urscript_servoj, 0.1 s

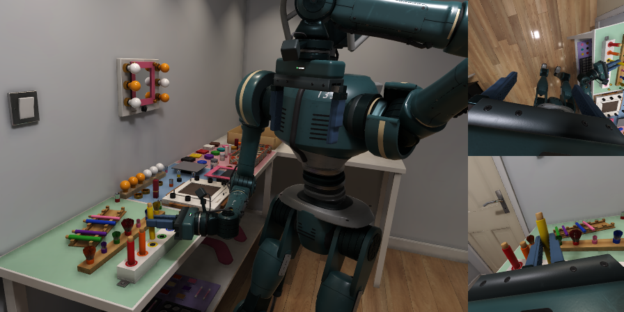R joints -3 9 -36 101 -82 -85 88, 431 -245 111, 67 -74 -3, -74 -67 -1, 14. L joints 133 43 -102 106 -55 98 -118, 379 173 438, 0 0 -100, 0 -100 0, 110. Torso joints 455. Base. Camera 894 518 556, -68 -68 -27, -71 70 5
servoj([-0.0544, 0.1643, -0.6224, 1.7607, -1.4368, -1.4781, 1.5274]) # right
rq_move(222) # right
servoj([2.3220, 0.7533, -1.7866, 1.8573, -0.9666, 1.7177, -2.0509]) # left
rq_move(0) # left
set_torso([0.455])
set_base([0.000, 0.000, 0.0000])

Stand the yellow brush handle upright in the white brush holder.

servoj([-0.0475, 0.1663, -0.6460, 1.6723, -1.5070, -1.4932, 1.6108]) # right
rq_move(254) # right
set_base([0.000, 0.000, 0.0001])
